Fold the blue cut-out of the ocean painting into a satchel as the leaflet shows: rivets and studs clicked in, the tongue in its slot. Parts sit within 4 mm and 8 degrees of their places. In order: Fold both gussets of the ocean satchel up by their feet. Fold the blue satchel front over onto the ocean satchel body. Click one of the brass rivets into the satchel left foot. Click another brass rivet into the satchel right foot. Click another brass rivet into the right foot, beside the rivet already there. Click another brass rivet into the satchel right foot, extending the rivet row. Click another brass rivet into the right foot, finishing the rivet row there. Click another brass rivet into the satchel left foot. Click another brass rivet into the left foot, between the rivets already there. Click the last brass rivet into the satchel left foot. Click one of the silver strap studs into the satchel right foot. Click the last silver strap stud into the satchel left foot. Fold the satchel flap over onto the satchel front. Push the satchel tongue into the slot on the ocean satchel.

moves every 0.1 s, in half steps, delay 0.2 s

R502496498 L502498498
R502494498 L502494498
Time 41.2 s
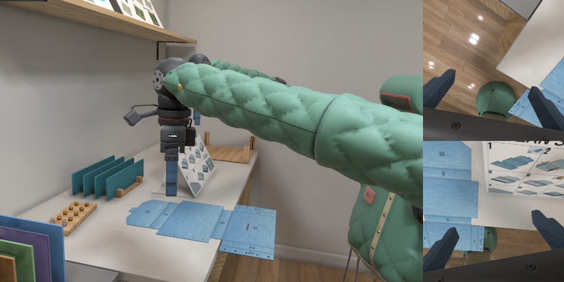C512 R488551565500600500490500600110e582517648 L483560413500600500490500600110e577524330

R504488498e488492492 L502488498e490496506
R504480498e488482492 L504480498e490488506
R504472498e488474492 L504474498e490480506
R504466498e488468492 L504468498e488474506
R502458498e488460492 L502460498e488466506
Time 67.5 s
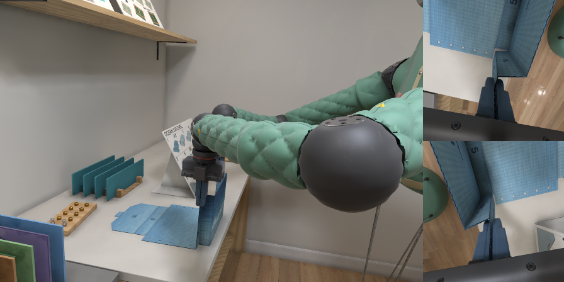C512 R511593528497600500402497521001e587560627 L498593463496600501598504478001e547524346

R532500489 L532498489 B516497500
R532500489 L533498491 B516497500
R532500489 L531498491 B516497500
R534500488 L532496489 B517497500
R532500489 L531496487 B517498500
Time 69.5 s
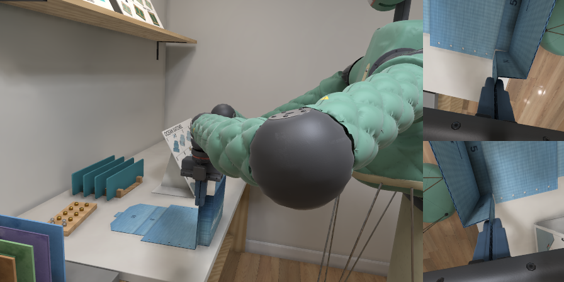C512 R511593528497600500402497521001e562568640 L497593463496600501598504478001e530522342

R517500494 L517496494 B508498500
R516500497 L516496497 B507499500
R514500497 L514496497 B506499500
R509500497 L512498498 B505499500
R508500497 L508498499 B504499500
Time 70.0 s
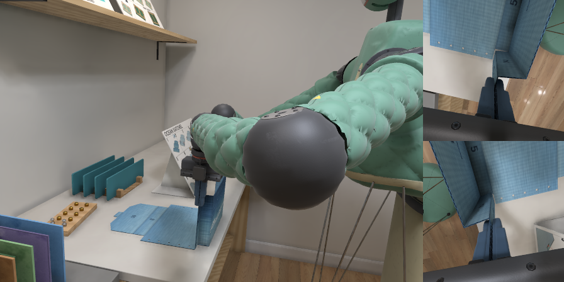C512 R511593528497600500402497521001e558569641 L497593463496600501598504478001e528522341

R506498500 L506496500
B501500500
hold
hold
R503500501
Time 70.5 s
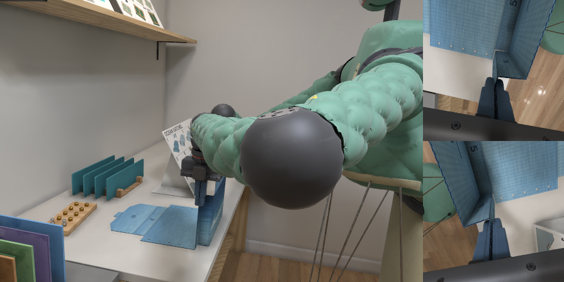C512 R511593528497600500402497521001e557569641 L497593463496600501598504478001e528522341

hold
hold
R503498501500500500500
L503496501500500500520
hold
hold
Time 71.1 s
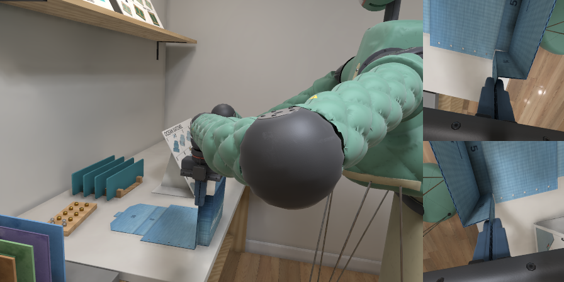C512 R511593528497600500402497521001e557569641 L497593463496600501598504478001e528522341

R503498501
hold
L503498501
L503488501
L503460501
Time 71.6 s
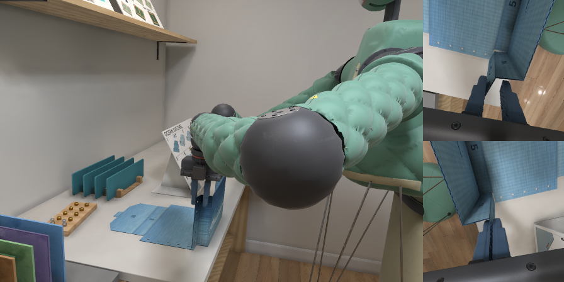C512 R511593528497600501402497521001e557569641 L497593463496600501598504478021e528522341

L489444512500500500515
L461456535499500498500
L437478556499498496528
L425502564499498496500
L422522563499500496508e437518575
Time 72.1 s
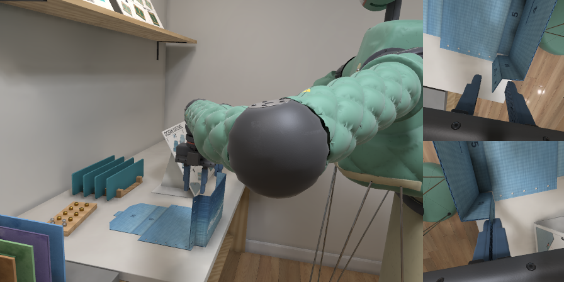C512 R511593528497600501402497521001e557569641 L489584470498600501598502479049e520520348

L425540560499500498500e443524575
L430550556500500500507e452530570
L435556552e458536569
L435560550501500502507e461536571
L437562549e465534569
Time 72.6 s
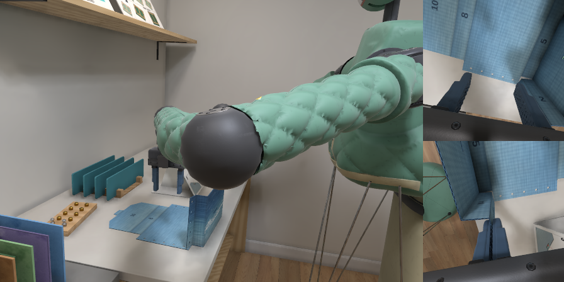C512 R511593528497600501402497521001e557569641 L468595486501600500598499479064e506527366

L434564553501500502506
L433562551
L435562550501500502507
L433562551
L443556543
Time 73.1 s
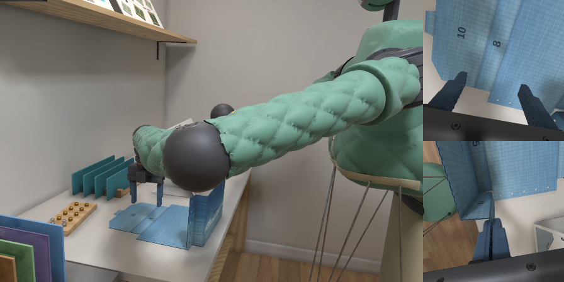C512 R511593528497600501402497521001e557569641 L449613500501600500598499479084e498536385

L462552530
L480546515e491520541
L494538506e495518529
L500522500
L504510499
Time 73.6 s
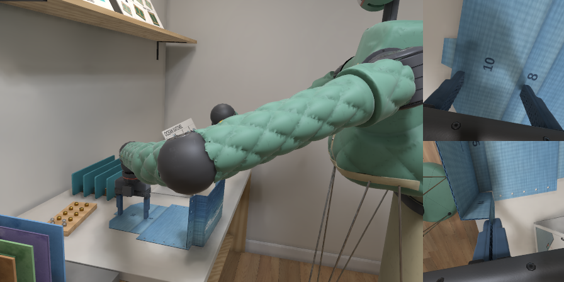C512 R511593528497600501402497521001e557569641 L439627507501600500598499479084e495542397

L502506499
hold
hold
R500500500498500501521
hold
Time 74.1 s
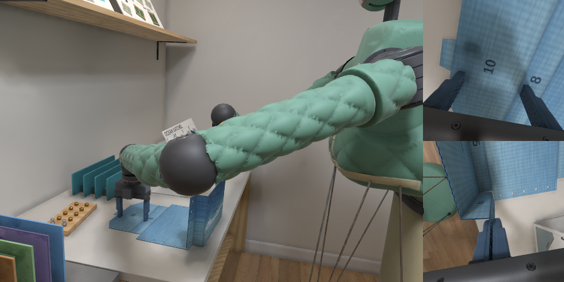C512 R511593528497600501402497521001e557569641 L439628507500600500598500479084e495542397

hold
R502498499500500500500
R502486499e491484503
R502456499e469444515
R514442491500500500515e452412521
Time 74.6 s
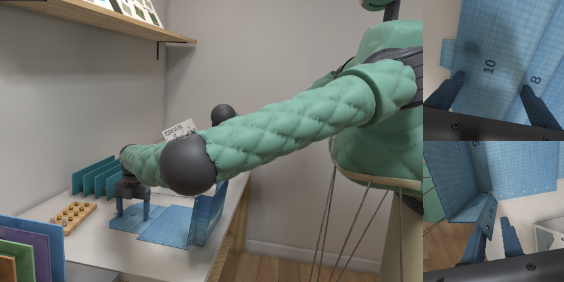C512 R511592528497600500402497521022e556568641 L439628507500600500598500479084e495542397

R546454469499502498500e444404511
R575476448499502498517e443412494
R588490438499502498500e445434477
R592500436499504496517e458482458
R594504436e461504444
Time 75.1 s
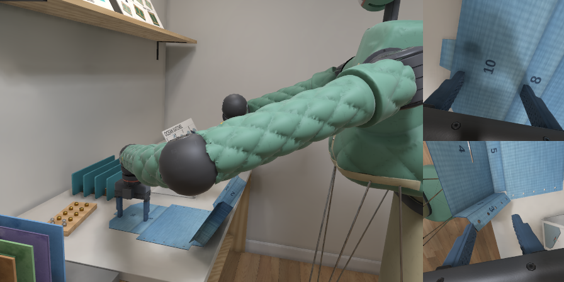C512 R524584519497600500403497523054e542546641 L439628507500600500598500479084e495542397

R590504437499502498517e454490442
R590504437499502498500e458500434
R592508434499504498515e460510427
R588520436499504496500e459500425
R577538441499502496506e471516430
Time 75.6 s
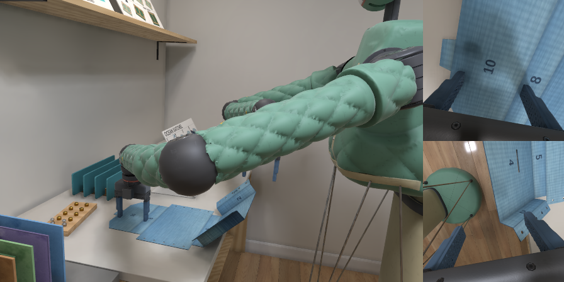C512 R549586501498600500403498526103e529546622 L439628507500600500598500479084e495542397

R559564450e495548444
R539586461e513562464
R519598470
R510594480
R506580485
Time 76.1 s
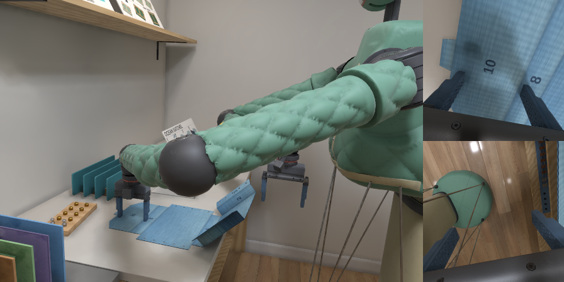C512 R562605488500600500404500527109e527558607 L439628507500600500598500479084e495542397

R497546491
R483502500
R467464509
R446442516
R429436522
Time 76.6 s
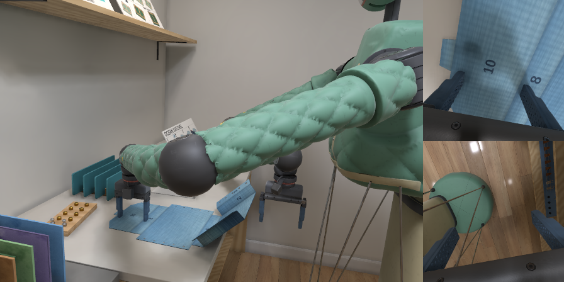C512 R559613486500600500404500527109e529561607 L439628507500600500598500479084e495542397

R420442526
R416450525
R412462526e497448539
R406470528
R406478528501500502500
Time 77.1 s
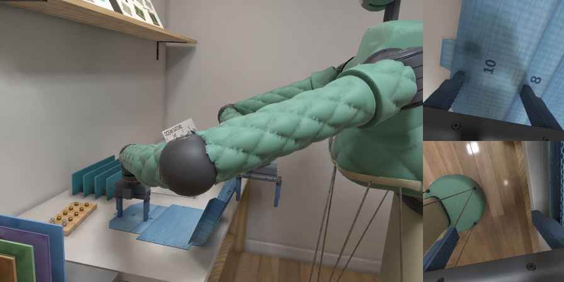C512 R537599492500600500404500527109e526546617 L439628507500600500598500479084e495542397

R408486528
R406498528501502502500
R406512528501502504500
R410526527501500504500
R414542528501500504500e505502507
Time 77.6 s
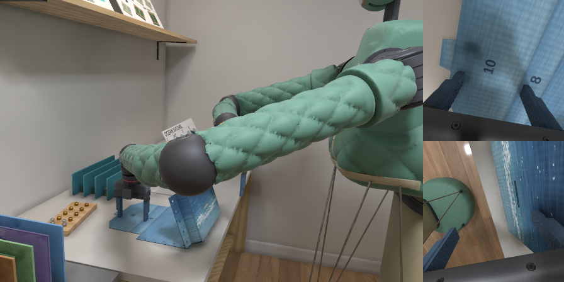C512 R510598500499600500404499527109e527539623 L439628507500600500598500479084e495542397

R426558524e505512502
R439562519501500504500e506520498
R458556514e506524494
R474544509e504520494
R483534506499500503500
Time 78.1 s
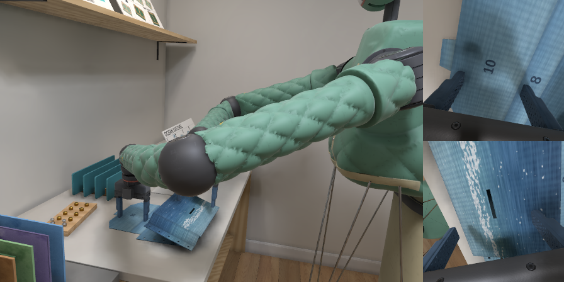C512 R491613505497600501404497527109e528542624 L439628507500600500598500479084e495542397

R491526505
R497518503
R497510503
R492502503
R487498505
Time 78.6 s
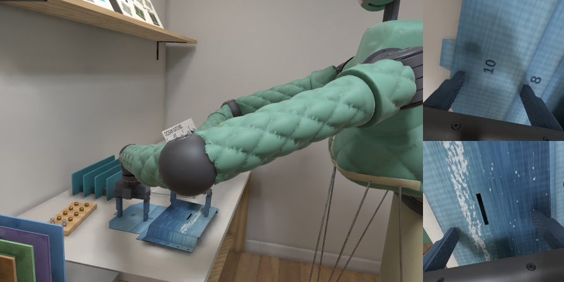C512 R488620506496600501404496527109e529545623 L439628507500600500598500479084e495542397

R485496505
R487496505
hold
hold
hold
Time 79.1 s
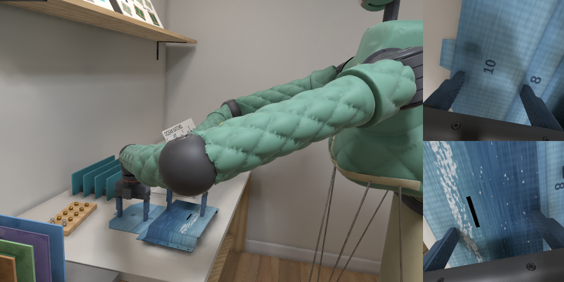C512 R484620507496600501404496527109e529544623 L439628507500600500598500479084e495542397

R503502501
R503506501
hold
R501502502501500502500
hold
hold
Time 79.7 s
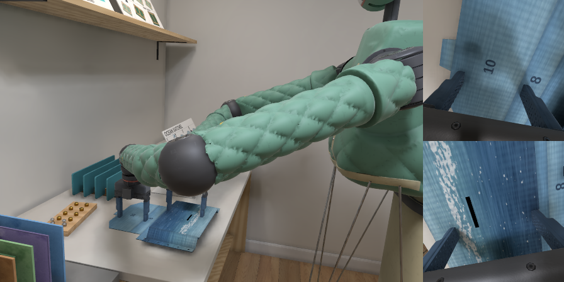C512 R484620507497600501404497527110e529545623 L439628507500600500598500479084e495542397

R495502504
R489502506
R486500507
R484502508 L504506499498500501500
R482504508
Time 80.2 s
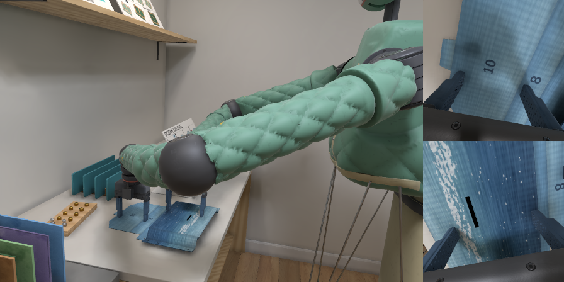C512 R483620507497600501404497527110e529545623 L439628507500600500598500479084e495542397

R482504508
R484506508
R486506507
R489506506
hold
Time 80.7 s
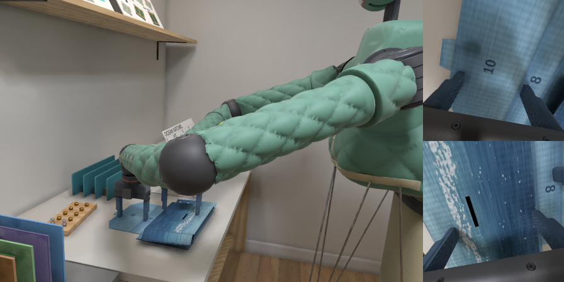C512 R479620508498600500404498527110e529544623 L439628507500600500598500479084e495542397

hold
hold
L503492501
L500478500
L493456492
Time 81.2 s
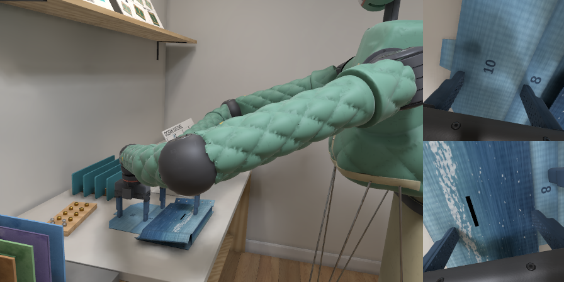C512 R479620509498600500404498527110e528544623 L439628507500600500598500479084e495542397

L487442481501500502492
L493432462502500506500
L508432442502502512475
L524446428504504518500e529472420
L538464421505504521483e542476407
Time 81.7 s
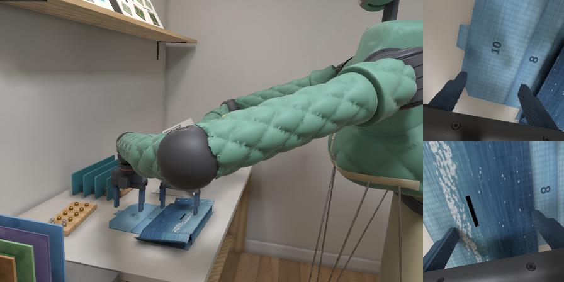C512 R478620509498600500404498527109e528544623 L438613498495600501598505479059e497535387

L546472420507504525500
L552472423507504527487
L559476433507504527500
L566480445506504530495
L572488464507502533500
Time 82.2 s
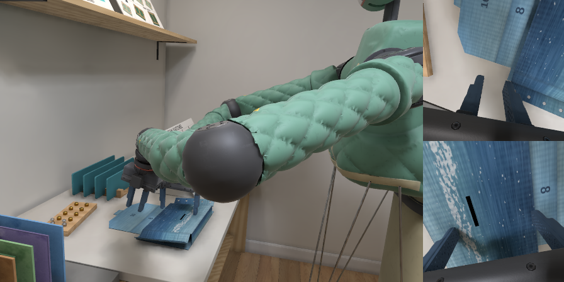C512 R478620509497600501404497527109e529544623 L450605477472596508593530476029e513529358

L578496486509502533500
L581504501509502533500
L580506512509500533500e531528481
L581506519510500535500
L583508520508500535500
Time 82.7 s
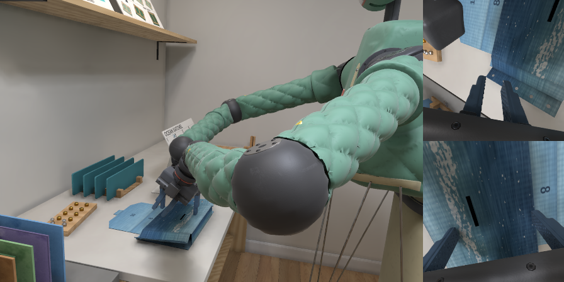C512 R478620509497600500404497527109e529544623 L471605473444581516578559479024e528533345

L580512517507500533500
L569516516508500529500
L544530510506500517500
L517538505e503524509
L503534501e497512510
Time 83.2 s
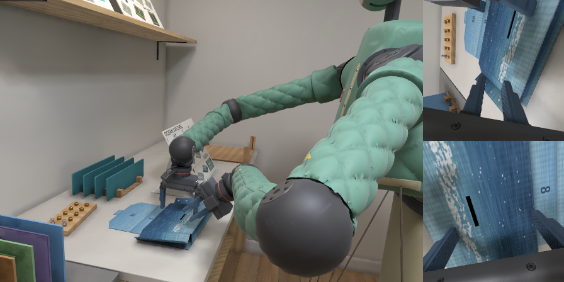C512 R478620509497600500404497527109e529544623 L490610477424562521560578484024e535546344

L503524501e498508507
L503510501
hold
L501502502500500500500
L501502502
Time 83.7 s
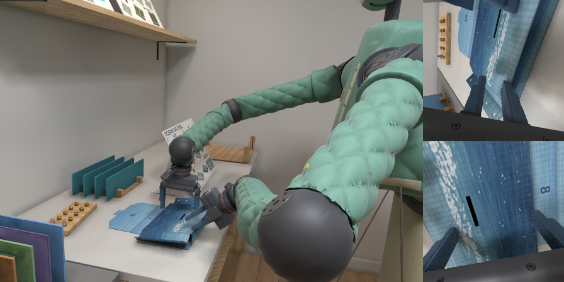C512 R478620509497600500404497527109e529544623 L490615477424561521559579484024e535548345

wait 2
R501500502
R501492502
R506480500
R516472499
R534476495e496490501
R547484490
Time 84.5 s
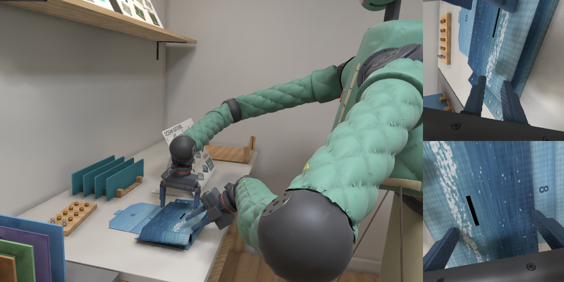C512 R479617508496600501404496527109e528543624 L490615477424561521559579484024e535548345

R534492495
hold
R503498501
hold
R503500501
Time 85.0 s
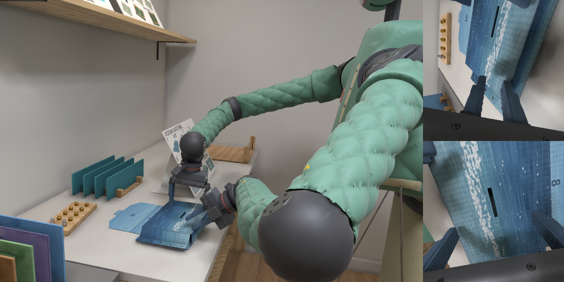C512 R486615507496600501404495527109e529542624 L490615477424561521559579484024e535548345

R501508502
R500516500
R500516500
R500512500
R503510501
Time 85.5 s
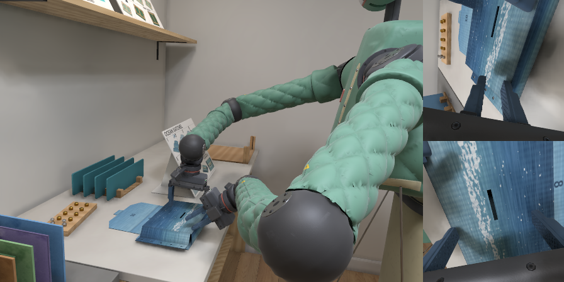C512 R486618507496600501404496527109e529544624 L490615477424561521559579484024e535548345

R503508501
hold
hold
L501490502
L497472499
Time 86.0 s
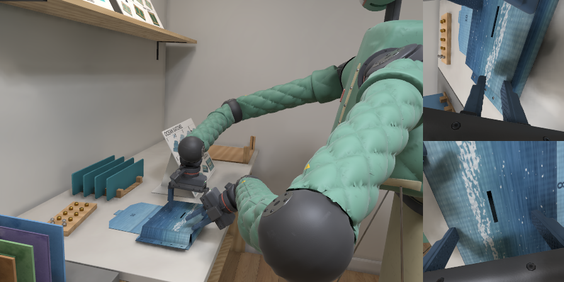C512 R486619507497600501404497527109e529544624 L490615477424561521559579484024e535548345

L490446484499500498500
R501506502 L481434471497500492500
L455452473492500477500e485436486
L425476486488500460497e459438510
L409492496485500452500e444448528
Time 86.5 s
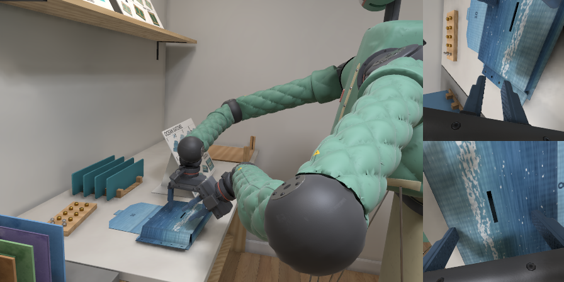C512 R486619507498600501404497527109e529544624 L484604472429568519566573482024e535538340

L405498501486500448500
L405500506486500448500
L396500517487500450500
L392502531489500455500
L391504546494500464500e417502603
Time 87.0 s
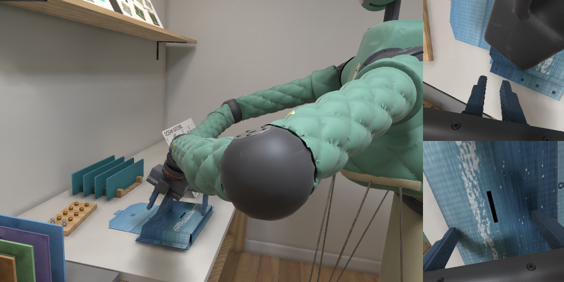C512 R486619507498600501404498527109e529544624 L457604473468594509591533475021e518528352

L398508559496500476500e424510609
L399512569499500485500e430520615
L403514574501500491500e437522617
L400514577502500493500e441520624
L400514577502500493500
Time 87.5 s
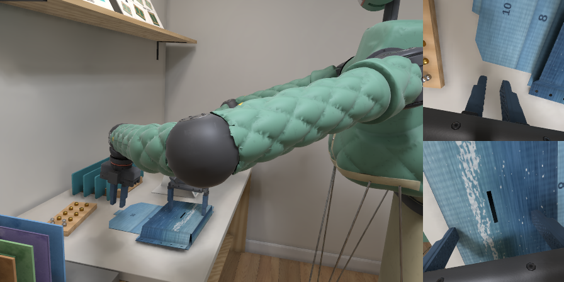C512 R486619507498600501404498526109e529544623 L427607489491599506596510474021e499530380

L402514577500500494500
L399514580500500494500
L399514580502500493500e464516669
L405514573502500495500e472510675
L422510561501500497500
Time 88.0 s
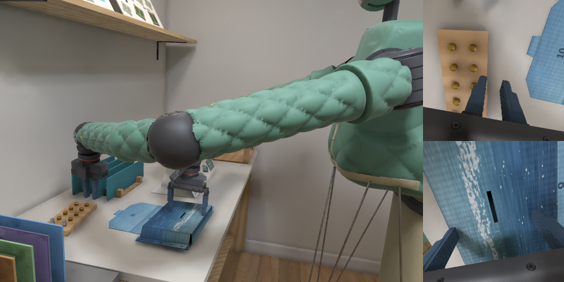C512 R486619507498600501404498526109e529544623 L398612510500600508596502473021e487533417

L447508542499500498500
L476504521
hold
hold
hold
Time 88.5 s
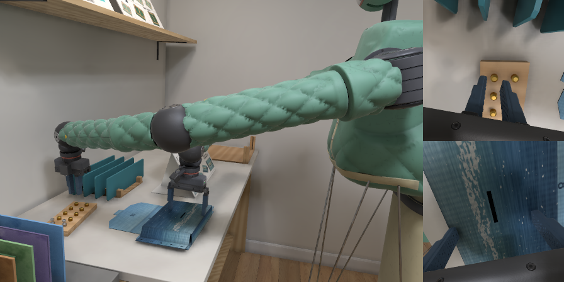C512 R486619507498600500404498527109e529544623 L385613520503600508596499473021e484533440

hold
hold
L504514501499500503500
L506530500
L506538500
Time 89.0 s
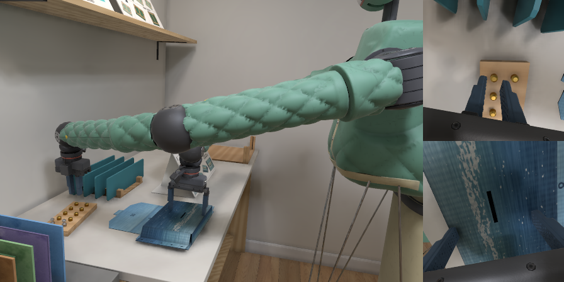C512 R486619507498600500404498527109e529544623 L385615520502600508596500473021e484534440

L504534501
L504522501
L504510499501500502479
hold
L502498499500500500500
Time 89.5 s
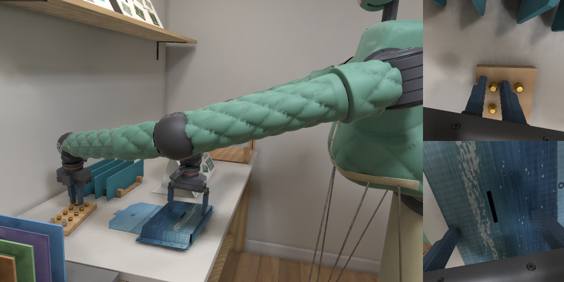C512 R486619507498600500404498527110e529544623 L386623520501600508596501473021e486538442

L502496499
L503494501
L503486501
L504474501
L506450498e494480515
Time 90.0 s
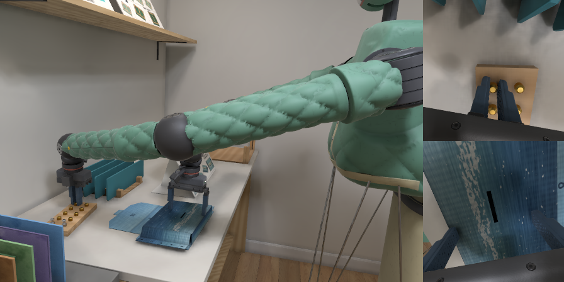C512 R486619507498600500404498527110e529544623 L386623520502600508596501473013e486538442

L511430494e492472496
L540436475500496500500e497482448
L577464452500492500500e505496405
L595486439502492499500
L603498437501492497500
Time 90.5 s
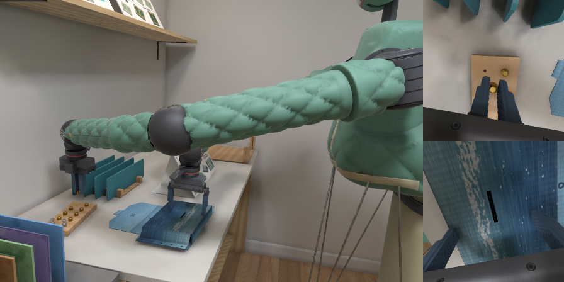C512 R486619507498600500404498527109e529544623 L394610515500600508597502476013e485532423

L603508437501490497500
L605510438499490498500e533514406
L605510438499490498500e535508412
L604508439499492498500e540510414
L605508436501492497500e541508418
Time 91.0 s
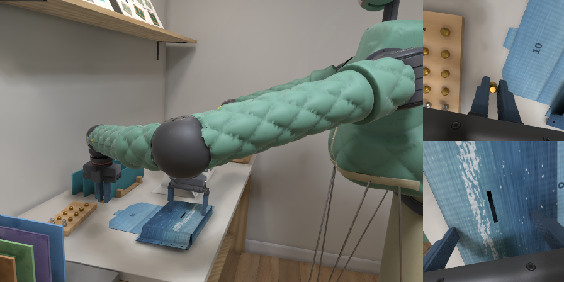C512 R486619507498600501404498527110e529544623 L422611497499600508599502485013e495533391

L605510436499490498500
L605510436499490498500
L604508439499490498500
L605508438499490498500e551498427
L605510438499492498500e553494428
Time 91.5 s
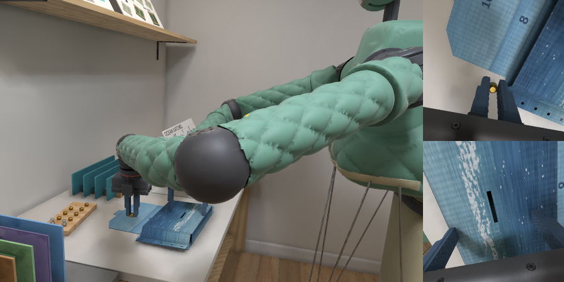C512 R486619507498600501404498526109e529544624 L450614480499600509600502494013e509534366

L585506447500494500500
L567504460499494498500
L537502479499496498500
L513500495
hold
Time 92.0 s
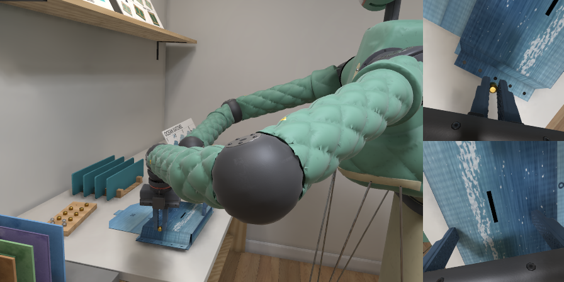C512 R486619507498600501404497526109e529544624 L470616467499600509600501500013e521532351

hold
hold
L501510502500488500500
L499522503502478499500
L499528504502484499500
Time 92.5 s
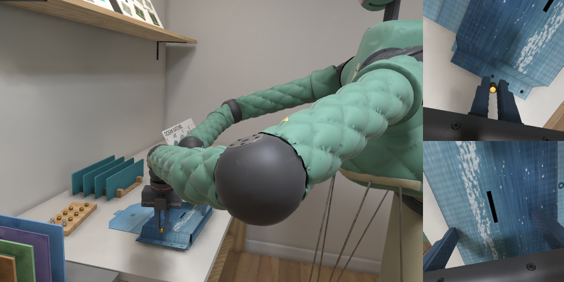C512 R486619507498600501404498526109e529544624 L470617467499600508600501504013e521532351

L502526506
L506518513
L506508517
L507502519
L506500517
